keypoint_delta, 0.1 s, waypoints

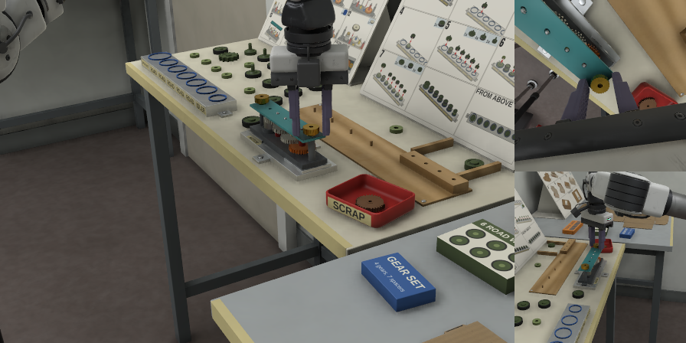R 57 430 1048, 0 100 -1, 100 0 -9, 34. Camera 508, -2 43 90, 100 6 0

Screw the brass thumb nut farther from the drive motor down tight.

R500500500522500482479500518
